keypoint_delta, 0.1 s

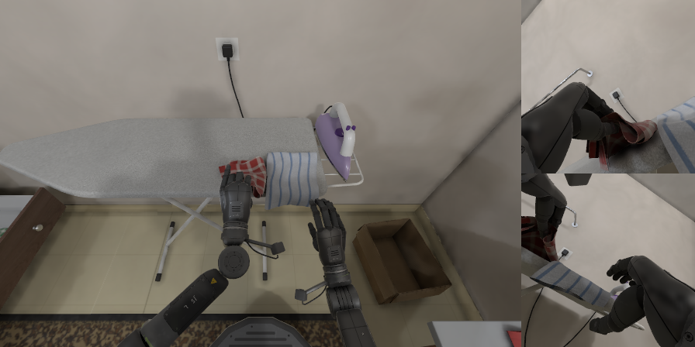R 148 578 339, -18 21 96, -4 -98 20, 81, tips 15 -1 124, 21 95 125, 4 95 125, -13 95 121, -27 93 108. L -42 497 405, 2 36 93, 0 93 -36, 0, tips 15 -34 127, 22 -49 125, 4 -49 127, -12 -47 121, -28 -90 109. Base. Head 0 49. Camera 1439, 0 76 65, 100 0 0

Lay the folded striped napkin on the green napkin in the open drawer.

R499500500t500500500i500500500m500500500r500500500l500503498 L495481509507512494507512496t502475491i498510496m501506496r500500500l500500500 B500500500 E500500
